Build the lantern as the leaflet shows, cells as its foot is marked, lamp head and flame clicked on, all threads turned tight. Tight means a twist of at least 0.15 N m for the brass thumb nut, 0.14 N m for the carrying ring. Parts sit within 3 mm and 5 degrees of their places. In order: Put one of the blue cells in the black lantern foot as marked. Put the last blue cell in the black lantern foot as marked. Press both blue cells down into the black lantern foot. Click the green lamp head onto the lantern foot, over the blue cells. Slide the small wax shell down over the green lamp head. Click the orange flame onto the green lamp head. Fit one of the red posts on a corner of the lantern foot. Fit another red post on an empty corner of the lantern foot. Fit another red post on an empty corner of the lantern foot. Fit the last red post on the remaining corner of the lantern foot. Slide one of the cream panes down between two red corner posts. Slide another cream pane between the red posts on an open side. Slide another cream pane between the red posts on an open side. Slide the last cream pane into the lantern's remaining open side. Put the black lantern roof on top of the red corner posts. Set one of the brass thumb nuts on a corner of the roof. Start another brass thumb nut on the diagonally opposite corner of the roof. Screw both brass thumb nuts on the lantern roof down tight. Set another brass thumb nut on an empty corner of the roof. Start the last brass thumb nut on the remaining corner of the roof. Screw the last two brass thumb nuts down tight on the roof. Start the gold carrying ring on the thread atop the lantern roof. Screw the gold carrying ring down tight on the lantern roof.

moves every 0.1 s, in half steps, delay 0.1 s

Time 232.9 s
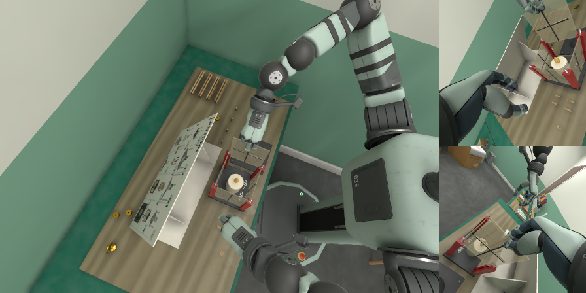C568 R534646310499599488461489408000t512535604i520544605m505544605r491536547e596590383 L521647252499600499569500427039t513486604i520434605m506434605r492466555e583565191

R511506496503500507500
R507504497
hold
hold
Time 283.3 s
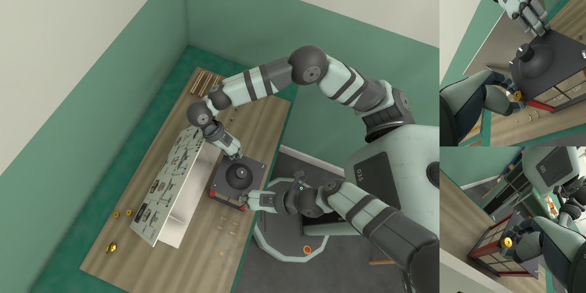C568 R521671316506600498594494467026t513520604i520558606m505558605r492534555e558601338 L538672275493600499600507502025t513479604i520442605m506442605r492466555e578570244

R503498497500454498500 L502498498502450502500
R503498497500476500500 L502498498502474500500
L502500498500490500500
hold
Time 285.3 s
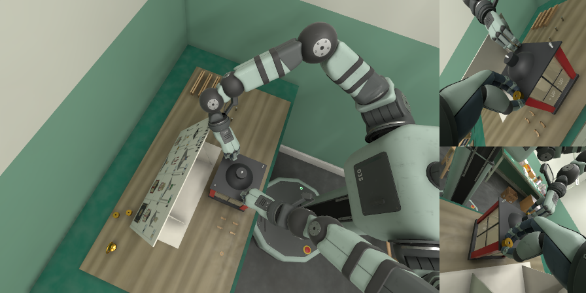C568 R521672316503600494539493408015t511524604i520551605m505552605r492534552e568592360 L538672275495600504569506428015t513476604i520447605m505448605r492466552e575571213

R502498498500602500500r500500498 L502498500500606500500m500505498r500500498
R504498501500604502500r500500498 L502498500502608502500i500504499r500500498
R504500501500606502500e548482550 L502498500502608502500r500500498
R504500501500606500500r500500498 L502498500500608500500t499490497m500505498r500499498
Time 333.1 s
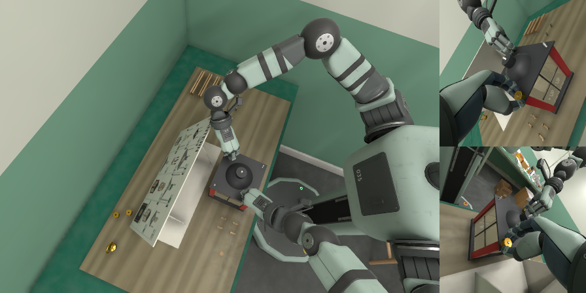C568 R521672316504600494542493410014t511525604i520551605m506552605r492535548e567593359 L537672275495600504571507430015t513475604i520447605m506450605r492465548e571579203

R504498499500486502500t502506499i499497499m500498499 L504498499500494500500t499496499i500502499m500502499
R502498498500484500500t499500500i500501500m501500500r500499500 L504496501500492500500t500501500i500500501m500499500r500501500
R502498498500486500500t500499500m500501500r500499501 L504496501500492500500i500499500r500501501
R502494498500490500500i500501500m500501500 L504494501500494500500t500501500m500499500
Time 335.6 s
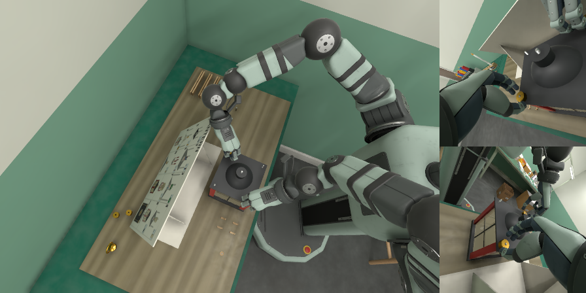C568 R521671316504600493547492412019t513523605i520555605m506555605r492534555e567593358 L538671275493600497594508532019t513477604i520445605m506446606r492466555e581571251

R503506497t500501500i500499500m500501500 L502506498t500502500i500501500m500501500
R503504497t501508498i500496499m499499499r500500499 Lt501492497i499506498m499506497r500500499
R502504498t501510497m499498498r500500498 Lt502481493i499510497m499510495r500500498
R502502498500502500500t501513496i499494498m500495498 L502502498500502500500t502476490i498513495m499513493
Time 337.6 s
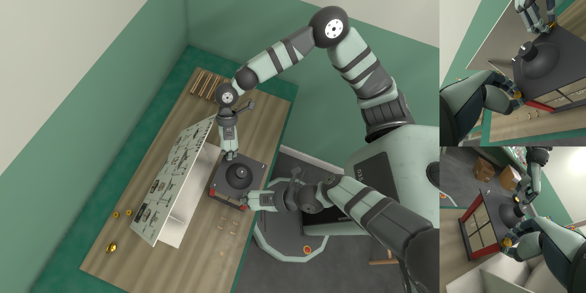C568 R521672316501600492512492401013t509525604i520551605m505550604r492536548e572590366 L538672275492600500600508496013t515474604i519447605m504450605r492465547e577570239

R505502497500522500500 L502504498500530500500
R505502497500526500500 L502504498500536498500t496477490r499499499
R505502497500524498500 L502504498500534498500
R505502497500520498500t513526489 L502504498500528500500
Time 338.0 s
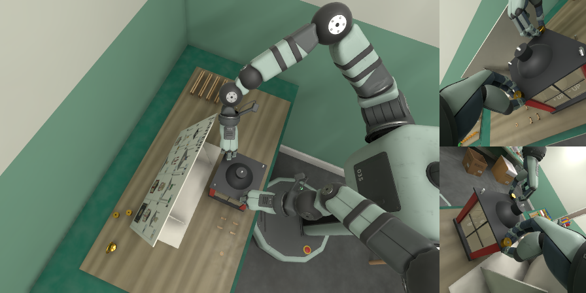C568 R521672316499600492497492400013t508526604i520551605m506551604r492536547e575589369 L538672275493600501597507475013t515474604i519447605m504450605r491464547e574570228

R505502497500512500500 L502504498500518500500
R505502497500506500500t513525490
Lt496477491
Rt513524491m498491496
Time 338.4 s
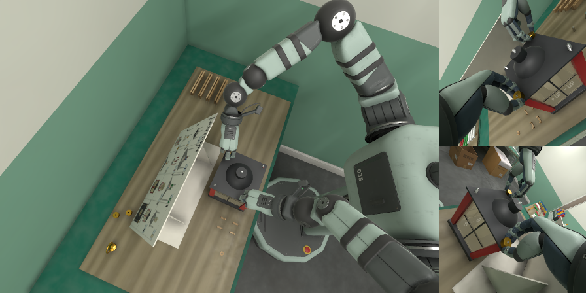C568 R521672316499600492490492401013t510525604i521551605m506551604r492536547e576588369 L538672275493600502594507465013t514475604i519448605m504450605r491464546e574571224

Ri497488496
Rm499492496
Rt513523491m500493497
R505502497500506500500 L502504498500508500500
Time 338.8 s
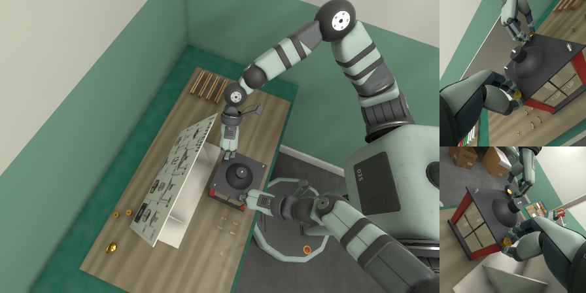C568 R521672316499600492490492401013t511525604i520552605m504550604r492536547e576588369 L538672275493600502594507465013t513475604i519448605m504450605r491464546e574571224

R505502497500516500500t512522491m500494497 L502504498500520500500
R505502495500524498500 L503504497500530500500t496476491
R505502495500528498500t510522491i498487495 L503504497500534500500
R505502495500524500500t510524491i498486495 L502504498500530500500
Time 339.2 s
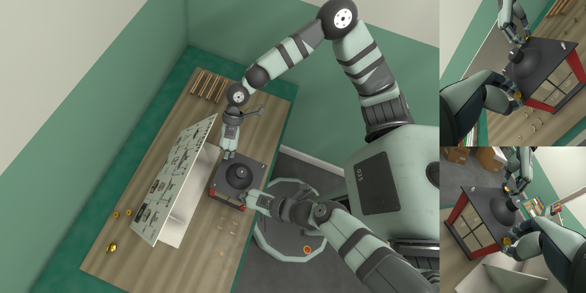C568 R521672316498600493478493403014t513525604i520552606m504550604r492536547e577587371 L538672275493600503587507452013t513475604i519448605m504450605r491464546e572574215

R503502497500518500500t506525490i498487495m500493497 L502504498500522500500
R503500497500510500500t504527489i498487495m500492496 L502504498500514498500
Rt499524490m500491496
Rt498524490
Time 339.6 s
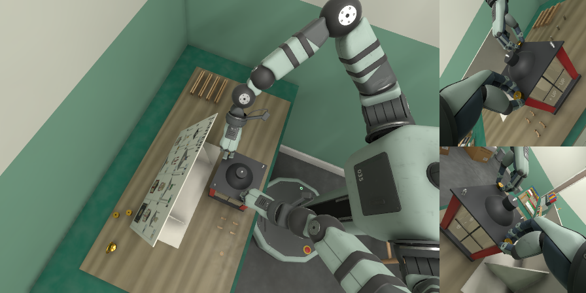C568 R521672315498600493468493405011t521526604i520549605m504550604r492536547e579587372 L538672275494600504580507441013t513475604i519448605m504450605r491464546e571576210

Rt498523490m500492496
Rt497522491i498490495 Lt495477490
hold
Rt496522492i498490496m501493497
Rt495523490m501492496 L502504498500504500500
Rt495524490m500491496 L502504498500510500500
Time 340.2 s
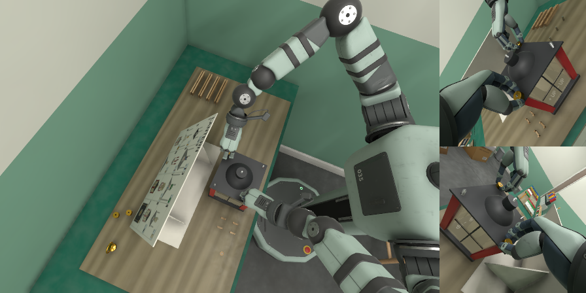C568 R521672315498600493468493406011t520526604i520549604m505550604r492536547e579587372 L538672275494600504580507440013t513475604i519448605m504450605r491464546e571576210

Rt494524490 L502504498500514500500
Rt494524490 L502504498500512500500
Rt494524490 L504502499500510500500t502479491m501508496
R500500500 Lt508482494i498515494m501509497
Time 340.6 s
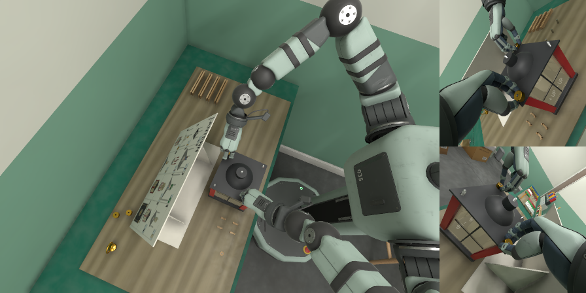C568 R521672315498600493468493406011t519526604i520549604m504550604r492536547e579587372 L537673275493600504575508434000t501464599i519449605m505453603r491464546e571578206

Rt493523490 L508502500498502498500t513486496i499513496m500509496
L511504498t511494499m499509496
Rt492522491m501491496 Lt510497501i499510497m499508497
Lt509502503i498508498m499506498
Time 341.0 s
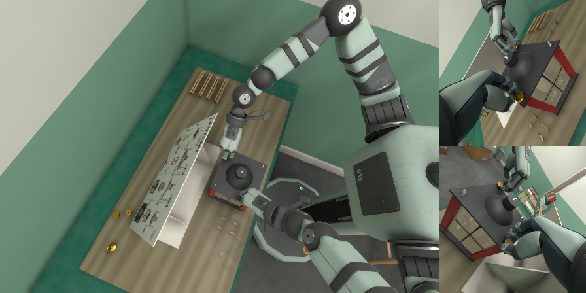C568 R521672315498600493468492406011t519526604i520550605m505551604r492536547e579587372 L537672275494600504575507434000t504457598i520451605m505454605r491464546e571577207

Rt491522491i498490496 Lt509506504i499505499m500504499
Lt509509505i499504499m500503499
Rt490522491i498491497m500491496 Lt509510505i500503499m500503499r500501501
Lt508512505r501501502
Rt489522491m500492496 L513506499i500502499m500502498r501501503
Rt489521491 L513502499t508513506m500502499r500501503
Ri498491497 L513498499r500501503
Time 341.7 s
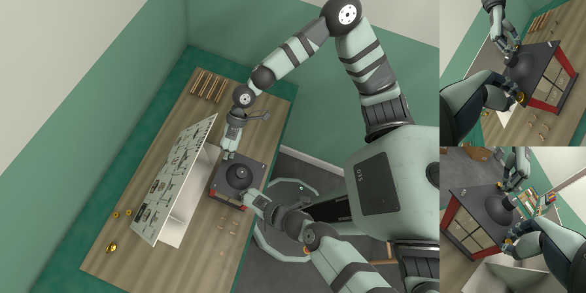C568 R521672315498600493468492406012t517526604i520550605m505552604r492536547e579587372 L537672275494600504575507434000t505458598i520451605m506452606r492465549e571577207

Rt491521491m499489496 L511494498i499501500r500501503
Rt493522491i498490496m499487495 L508490500i499502500
Rt494522490m499486494 L506488499r500500502
L506486501i500499500m500497500
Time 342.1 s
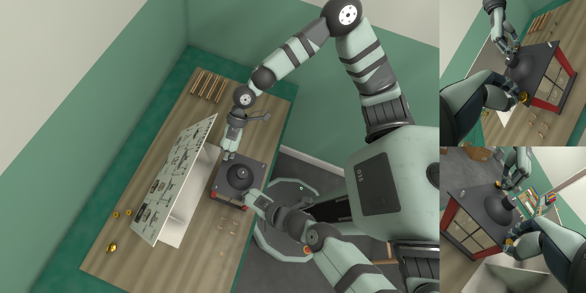C568 R522672315498600493468492406012t513527604i520550605m505554605r492536547e579587372 L537670274494600504575507434000t508465602i520452605m506453605r492466552e573576206

L506488501t503505502r500500503
Lt502504501i500497500m500496500
Li500498500
hold
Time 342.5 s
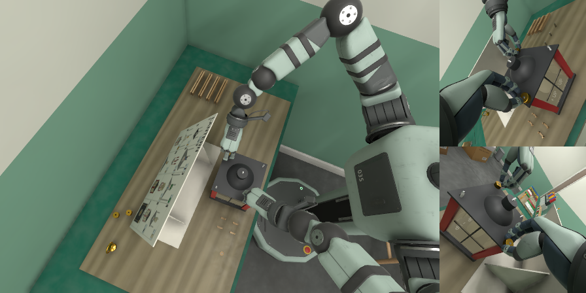C568 R522672315498600493468492406012t513527604i520549605m505554605r492536547e579587372 L538669274495600504575506434008t512471604i520450605m506450605r492466555e574575206

L500498500
hold
hold
R502500500500500500500
hold
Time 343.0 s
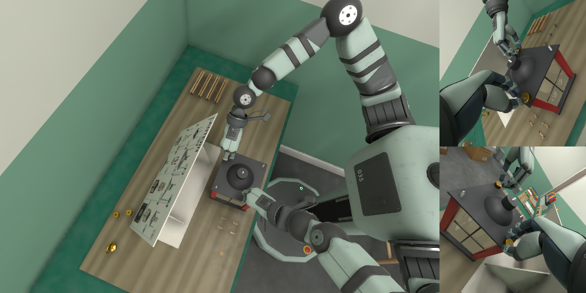C568 R522672315498600493468492406012t513527604i520549605m505554605r492536547e579587372 L538668274495600504575506434010t513472605i520449605m505450605r492466555e574575206

hold
Rm500485493
hold
Rt497519492i498493497m500487494r500500499
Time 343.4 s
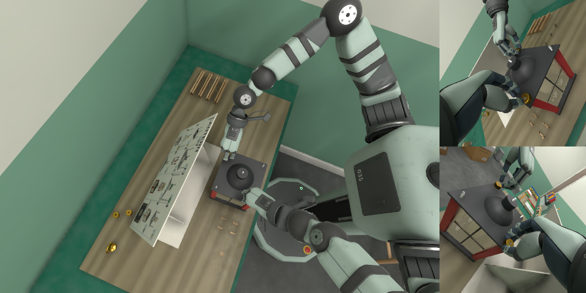C568 R522672315498600492468492406012t511526604i520549604m505554605r492536547e579587372 L538668275495600504575506434010t513472605i520449605m505450605r492466555e574575206

Rt499508498i499497499m499494498
Rt501500500i500501500m499500500r500500501
Rm499501500r500500501
R500500502t500500499i500501500
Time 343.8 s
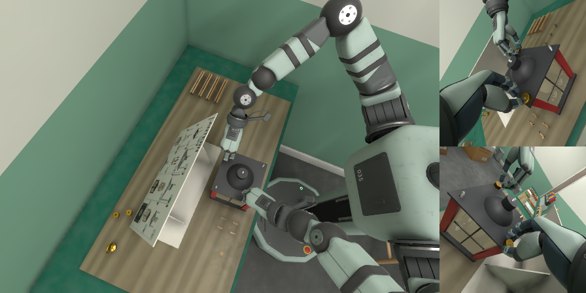C568 R522672315498600492468492406015t512525604i520550605m505555605r492536547e579587372 L538668275495600504575506434010t513472605i520449605m505450605r492466555e574575206

Rt499500500i500501500m500501500
Rt499498500i500502500m500502500
Rt499494500i500508500m500506500r500499501
Rt500491500i500513500m500509500r500499504
Rt501493500i499512500m500506500r500499504
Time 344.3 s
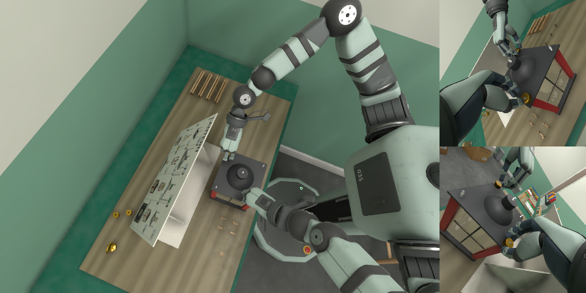C568 R521673315498600493468492406024t511521604i520556605m505559605r492536548e579587372 L538668275495600504575506434010t513472605i520449605m505450605r492466555e574575206

Ri500506501m500502500r500499505
Ri500501501r500499504
hold
Ri500499500
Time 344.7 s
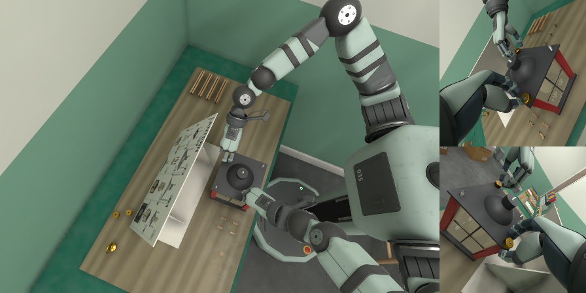C568 R521673315498600493468492406035t512516604i520564606m505563605r492534554e579587372 L538668275495600504575506434010t513472605i520449605m505450605r492466555e574575206

Rr500500501
R502494498
R502490498
R502486498500498500500
R502482498500492500500
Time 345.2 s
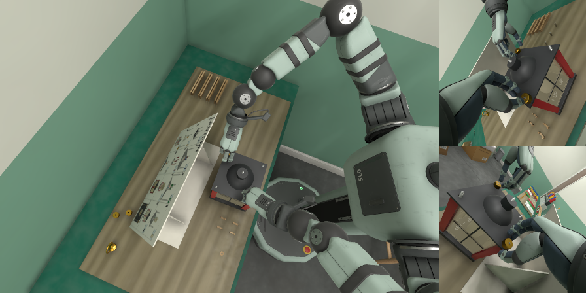C568 R522671315498600492468492406035t512515604i520563606m505563605r492534555e579586372 L538668275495600504575506434010t513472605i520449605m505450605r492466555e574575206

R500484498500476500500
R500492498500460500500
R498496498500450500500
R501498496500446500500
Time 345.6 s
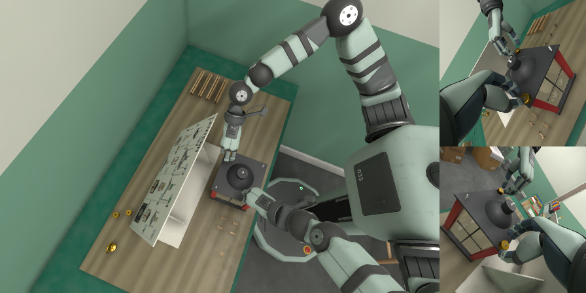C568 R521669315500600492488492401035t512515604i520563606m505563605r492534555e576587369 L538668275495600504575506434010t513472605i520449605m505450605r492466555e574575206

R501496496500446502500
R503496497500448502500
R502496498500464500500
R502498498
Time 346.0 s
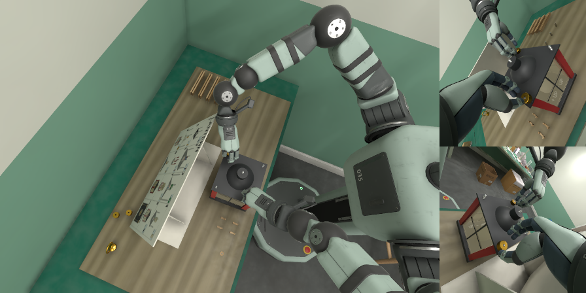C568 R521668314502600492525492404035t512515604i520563606m505563605r492534555e571590362 L538668275495600504575506434010t513472605i520449605m505450605r492466555e574575206

hold
hold
R504504501i500498500m500499500
R504510499502500500500t500504501i500495500m500495500
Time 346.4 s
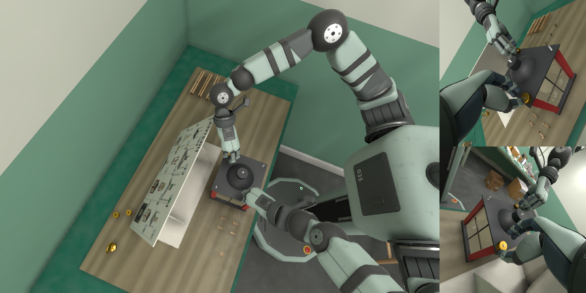C568 R521669314502600492528492404035t512515604i520563606m505563605r492534555e570590362 L538668275495600504575506434010t513472605i520449605m505450605r492466555e574575206

R502512498t500507501i500491500m500492500
R502510498t500510501i500490500m500490500
R502508498t500511500i500494500m500495500
R502506498t500500499i500494500m500494500
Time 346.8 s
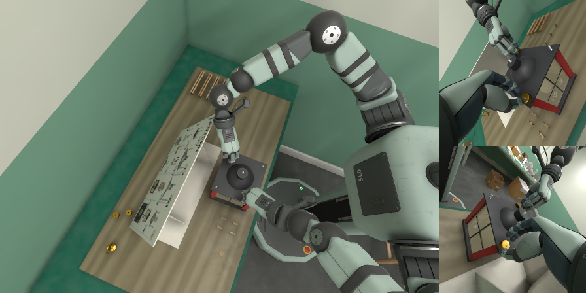C568 R521671315502600493528493404020t512521605i520554606m505554606r492534555e570590362 L538668275495600504575506434010t513472605i520449605m505450605r492466555e574575206

Rt501505498i499498499m500499499
Rt501514495i499494497m500495497r500500498
R503500497500504500500t502525491i498491496m500491495
R503500497500508500500t503530488i498488495m500489494r500500497
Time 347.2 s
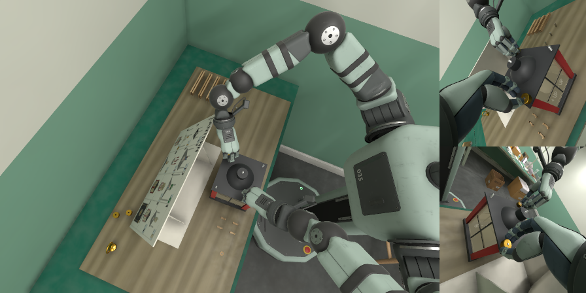C568 R521672315502600493528493404015t513523604i520550604m505551604r492534554e569591362 L538668275495600504575506434010t513472605i520449605m505450605r492466555e574575206

R503500497498520500500i498489496
R503500497498532500500m499488495r500500498
R501500496500538502500r500500498
R501500496500538502500r500500498
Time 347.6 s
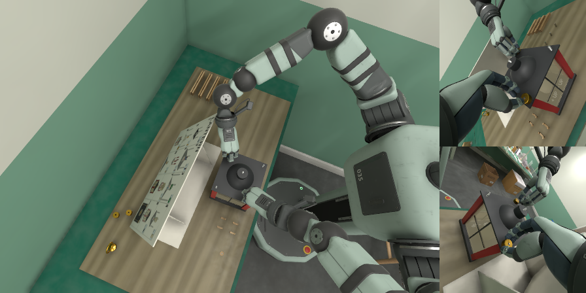C568 R521672315501600492512492401013t511524604i519549604m505552604r492534552e573589365 L538668275495600503575506434010t513472605i520449605m505450605r492466555e574575206

R499500496500528500500m500487494r500500498
R499502496500518500500
Rr500500498
hold
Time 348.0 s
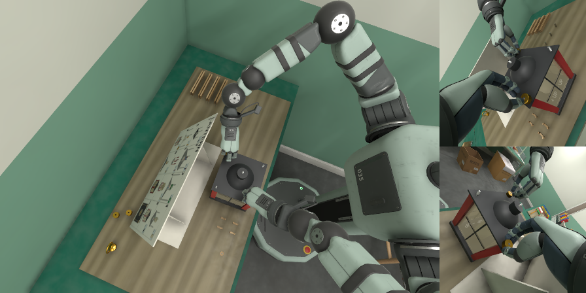C568 R522672315500600492494492400013t509524604i520548604m506552605r492534550e575588368 L538668275495600503575506434010t513472605i520449605m505450605r492466555e574575206

Rt509528488r500501498
hold
hold
R499500496500510500500
R501500496500518500500t509528488r499501499
